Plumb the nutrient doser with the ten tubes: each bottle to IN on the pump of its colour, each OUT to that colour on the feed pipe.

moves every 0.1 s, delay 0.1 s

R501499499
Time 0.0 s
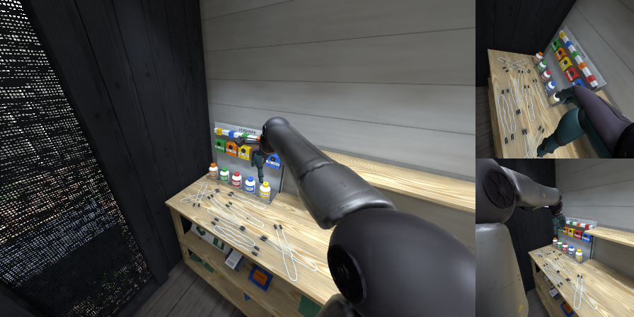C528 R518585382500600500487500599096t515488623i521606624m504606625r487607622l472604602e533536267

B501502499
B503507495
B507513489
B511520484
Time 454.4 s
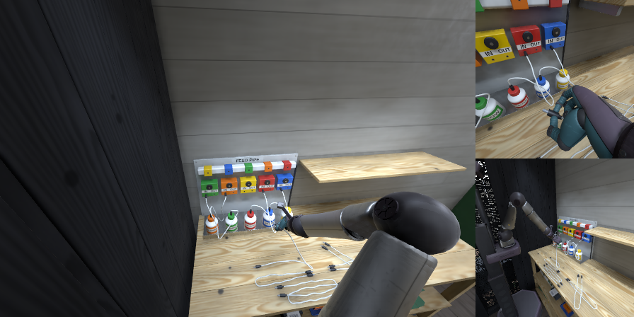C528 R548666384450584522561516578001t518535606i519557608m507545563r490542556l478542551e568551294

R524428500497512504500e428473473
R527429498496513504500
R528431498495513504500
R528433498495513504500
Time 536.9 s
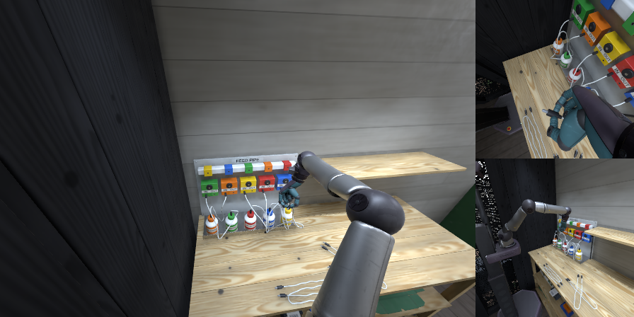C528 R557633380511579439435552555001t518535606i519557607m507545563r490543556l478542551e573566311

R492474500496524497500
R491474500496523497500
R491474500496523497500
R490474499495524498500
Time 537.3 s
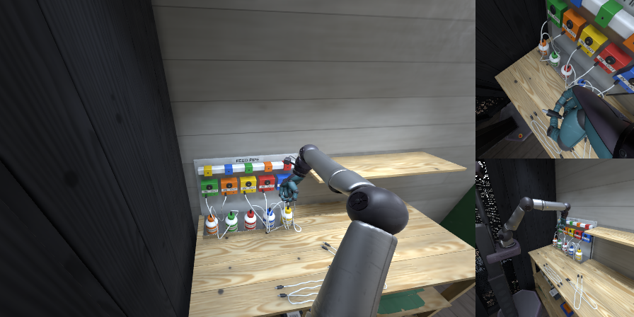C528 R554624380496576435454557568001t518535606i519557607m507545563r490543556l478542551e570562309

R490475498495524498500
R489475498495524499500
R487476497495524499500
R486477496495524499500
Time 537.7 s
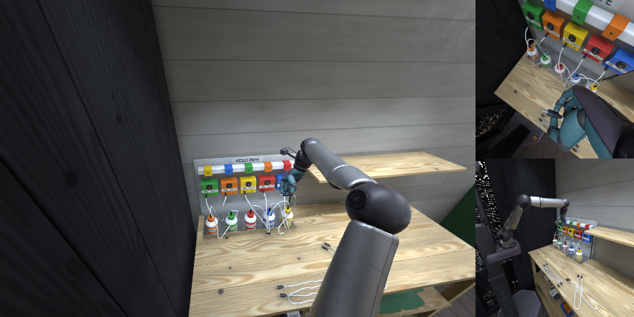C528 R550616380479572434475562575001t518535606i519557607m507545563r490543556l478542551e567558306

R484478495495524499500
R487483496496519500500
R491489497497512500500
hold
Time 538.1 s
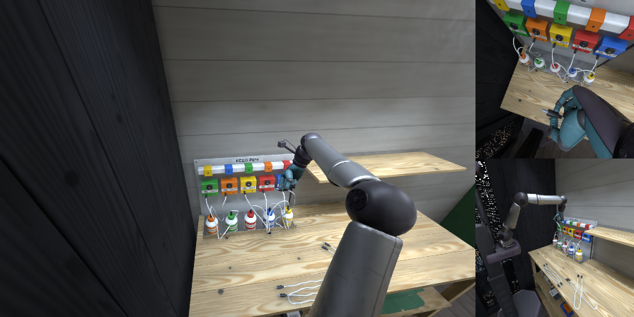C528 R545609379463569437495566575001t518535606i519557607m507545563r490543556l478542551e563553302

hold
hold
hold
hold
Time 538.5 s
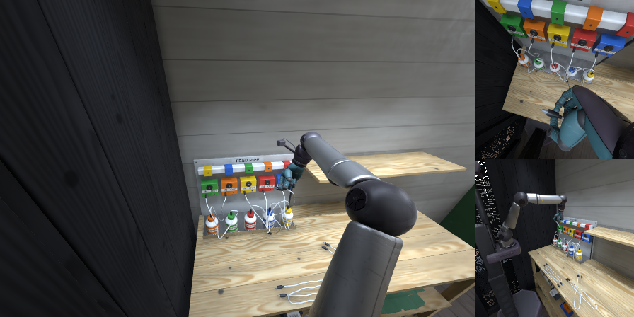C528 R544609379461568438497567574001t518535606i519557607m507545563r490543556l478542551e563553302

R494494496499508500500
R488489494497516500500
R482486492496522501500
R479485491495523501500
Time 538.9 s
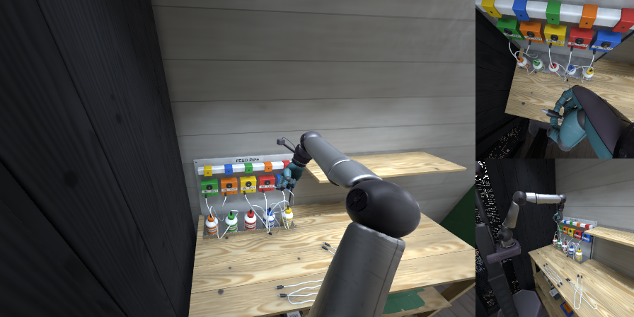C528 R541607378455567441505568573001t518535606i519557607m507545563r490543556l478542551e561551300

R478487491495524501500
R477489490495524502500e488486480
R477491489496524502500e488486478
R476492488496524502500
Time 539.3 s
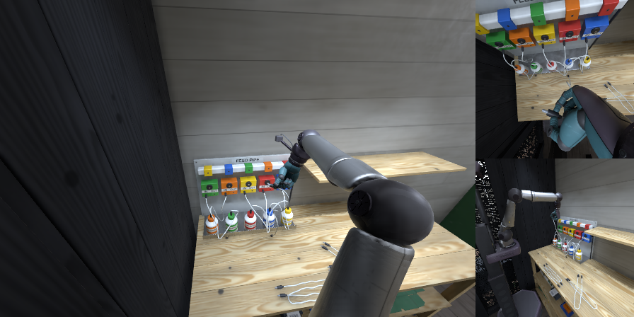C528 R533603376438563452523572565001t518535606i519557607m507545563r490543556l478542551e557546294

R476494488496524502500
R476496487496524503500
R476498487496524504500
R476499487496524504500
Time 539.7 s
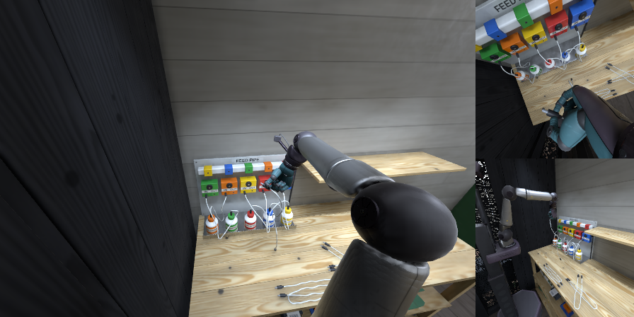C528 R525601373426559468537576553001t518535606i519557607m507545563r490543556l478542551e552542285

R476500487496524504500
R475501486497523504500
R475501486497523504500
R475501486497524504500
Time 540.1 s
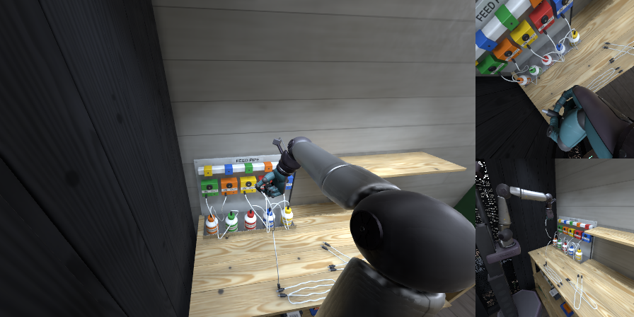C528 R516601370417554488546580538001t518535606i519557607m507545563r490543556l478542551e545538277

R474501487498524504500
R474502488498524505500
R473502490498524505500
R474502491499523505500
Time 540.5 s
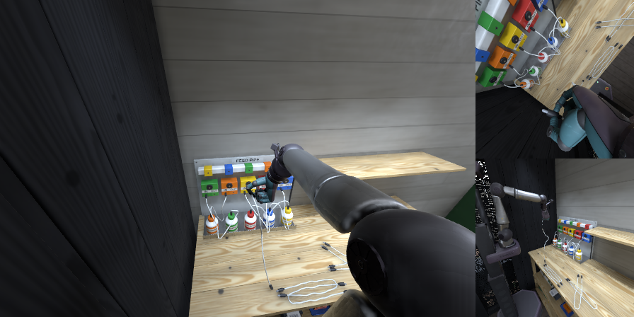C528 R507601367414550510551583522001t518535606i519557607m507545563r490543556l478542551e537536267

R476501493499520504500
R479501495499517504500
R481501497499515504500
R480502501500514504500
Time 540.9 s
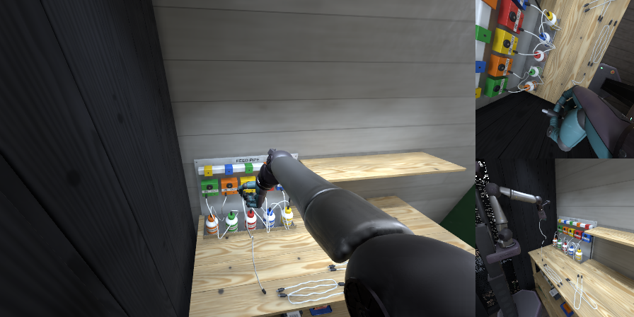C528 R499602366416546530550586509001t518535606i519557607m507545563r490543556l478542551e532535260

R470503510500510505500
R459505523500506506500
R457507539500502507500
R462509552500501507500
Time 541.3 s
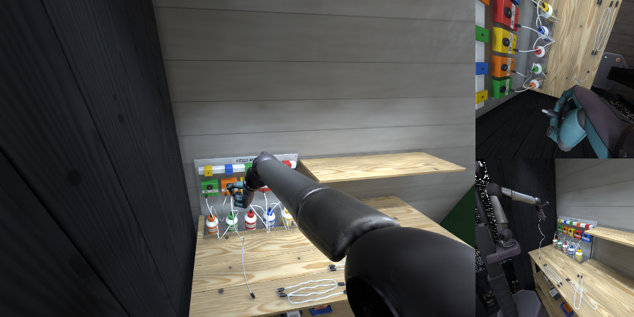C528 R488603371417541539546589503001t518535606i519557607m507545563r490543556l478542551e533535262

R469513559500501508500
R472519559500501508500e519521574
R474530555500501508500e514526571
R476539548501501508500
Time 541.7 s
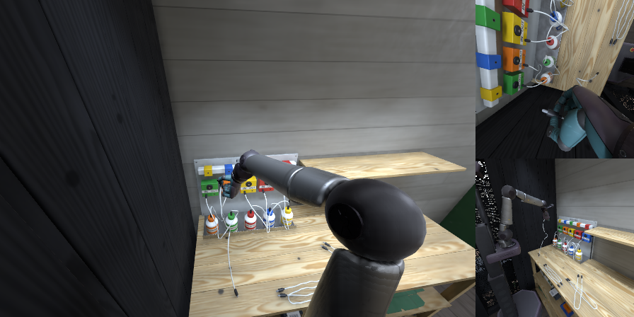C528 R477608390414534539538593503001t518535606i519557607m507545563r490543556l478542551e541540285

R478550539501501508500
R481557531501501508500
R484564523500501507500
R487567519500501507500
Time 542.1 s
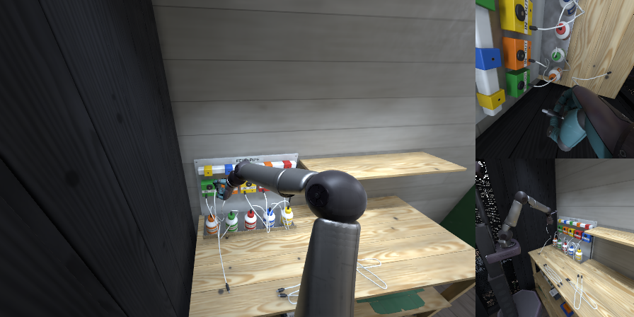C528 R468624404412525540529596503001t518535606i519557607m507545563r490543556l478542551e544549305

R490569514500501507500e512541546
R492569512500501507500
R493568514500501507500
R494565519500501505500
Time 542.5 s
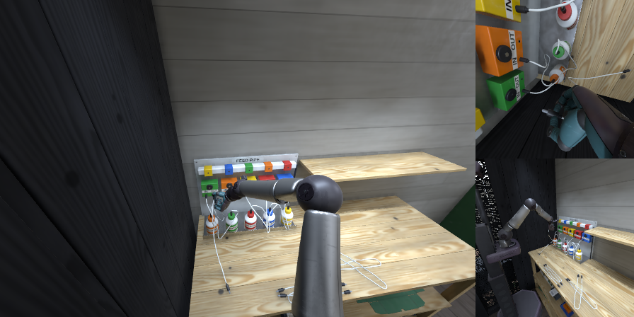C528 R464647409411518541521598502001t518535606i519557607m507545563r490543556l478542551e547563321

R493558531500501503500
R492548542
R491534554
R492521557
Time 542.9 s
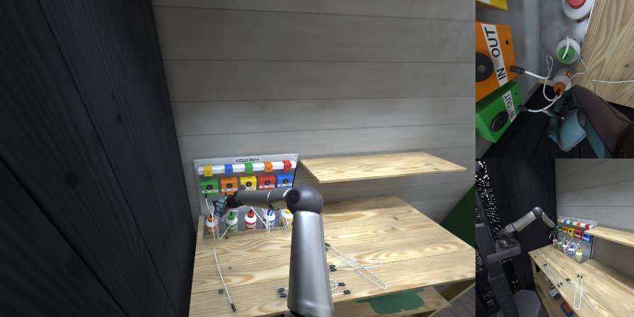C528 R461666420410515541517598502001t518535606i519557607m507545563r490543556l478542551e546580334

R495510542
R498503522
Rt503521487i505479486
hold
